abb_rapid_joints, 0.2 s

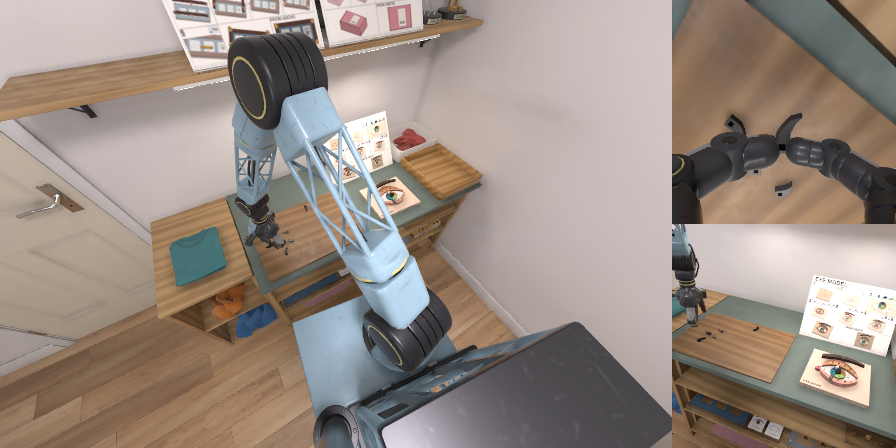R joints -19 41 9 116 -14 24 -4, 579 256 72, 0 0 -100, 74 68 0, 5, tips 0 -16 158, 30 109 170, 0 12 160, -30 110 169. Torso joints 521. Camera 8 177 903, 55 -21 -81, -36 -93 0
MoveAbsJ [-18.6,40.6,9.2,116.4,-14.2,23.9,-3.9], vmax, fine, tool0;
g_MoveTo 4.6;
Set_thumb [0.0,-16.1,157.9];
Set_index [30.3,108.9,169.7];
Set_middle [0.0,11.8,160.0];
Set_ring [-30.3,110.3,168.5];
Set_torso [521.4];

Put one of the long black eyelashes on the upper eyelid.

MoveAbsJ [-15.0,39.3,7.0,118.1,-10.8,23.0,-0.6], vmax, fine, tool0;
g_MoveTo 0.0;
Set_thumb [0.0,-11.5,155.5];
Set_index [30.3,108.8,169.0];
Set_middle [0.0,3.8,155.9];
Set_ring [-30.3,105.3,171.5];
